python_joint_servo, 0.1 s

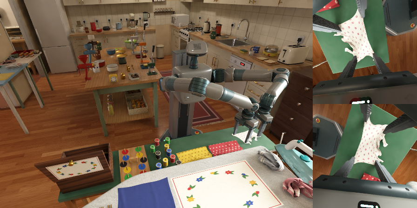R joints 113 -3 -117 84 -61 66 -27, 574 115 813, 0 1 -100, 97 23 0, 80. L joints 105 47 -105 112 98 -82 -35, 561 250 813, 0 -1 -100, -99 13 0, 62. Torso joints 525. Base. Camera 1226 -654 1633, -81 23 -54, 29 96 -3
right.servo_j([1.978, -0.060, -2.049, 1.473, -1.073, 1.150, -0.479])
right.gripper.move(0.080)
left.servo_j([1.835, 0.827, -1.840, 1.952, 1.709, -1.430, -0.611])
left.gripper.move(0.062)
torso.move(0.525)
base.move(0.000, 0.000, 0.000)

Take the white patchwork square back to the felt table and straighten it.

right.servo_j([1.974, -0.062, -2.057, 1.486, -1.079, 1.136, -0.459])
right.gripper.move(0.081)
left.servo_j([1.825, 0.836, -1.847, 1.967, 1.696, -1.419, -0.600])
left.gripper.move(0.064)
torso.move(0.524)
